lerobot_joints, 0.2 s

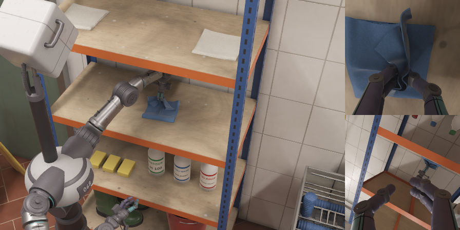R joints 66 51 97 128 14 0 118, 300 18 975, 25 97 0, -85 22 -48, 18, tips 0 -15 96, 8 14 96, -8 14 96. L joints 147 47 -54 39 -1 -88 -151, 189 576 1004, -10 0 -99, -9 100 1, 0, tips 0 6 97, 8 -2 98, -8 -2 98. Torso joints 266. Camera 796 -934 2342, -26 70 -66, 94 35 1
{"right_j1.pos": 66.4, "right_j2.pos": 51.4, "right_j3.pos": 97.4, "right_j4.pos": 127.6, "right_j5.pos": 14.4, "right_j6.pos": -0.3, "right_j7.pos": 118.3, "right_grip.pos": 21, "right_thumb_x.pos": 0.0, "right_thumb_y.pos": -14.5, "right_thumb_z.pos": 95.8, "right_index_x.pos": 7.6, "right_index_y.pos": 14.4, "right_index_z.pos": 96.3, "right_middle_x.pos": -7.6, "right_middle_y.pos": 14.2, "right_middle_z.pos": 96.4, "left_j1.pos": 146.8, "left_j2.pos": 46.6, "left_j3.pos": -53.8, "left_j4.pos": 39.1, "left_j5.pos": -0.6, "left_j6.pos": -88.3, "left_j7.pos": -150.8, "left_grip.pos": 0, "left_thumb_x.pos": 0.0, "left_thumb_y.pos": 5.8, "left_thumb_z.pos": 96.9, "left_index_x.pos": 7.6, "left_index_y.pos": -2.4, "left_index_z.pos": 97.7, "left_middle_x.pos": -7.6, "left_middle_y.pos": -1.9, "left_middle_z.pos": 97.9, "t1.pos": 266.0}

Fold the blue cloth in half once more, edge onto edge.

{"right_j1.pos": 66.4, "right_j2.pos": 51.4, "right_j3.pos": 97.4, "right_j4.pos": 127.6, "right_j5.pos": 14.4, "right_j6.pos": -0.3, "right_j7.pos": 118.3, "right_grip.pos": 21, "right_thumb_x.pos": 0.0, "right_thumb_y.pos": -14.1, "right_thumb_z.pos": 95.8, "right_index_x.pos": 7.6, "right_index_y.pos": 14.5, "right_index_z.pos": 96.2, "right_middle_x.pos": -7.6, "right_middle_y.pos": 14.3, "right_middle_z.pos": 96.4, "left_j1.pos": 144.9, "left_j2.pos": 48.7, "left_j3.pos": -52.6, "left_j4.pos": 37.7, "left_j5.pos": -0.6, "left_j6.pos": -86.8, "left_j7.pos": -151.1, "left_grip.pos": 0, "left_thumb_x.pos": 0.0, "left_thumb_y.pos": -4.8, "left_thumb_z.pos": 91.8, "left_index_x.pos": 7.6, "left_index_y.pos": 5.6, "left_index_z.pos": 93.8, "left_middle_x.pos": -7.6, "left_middle_y.pos": 7.1, "left_middle_z.pos": 93.6, "t1.pos": 266.0}
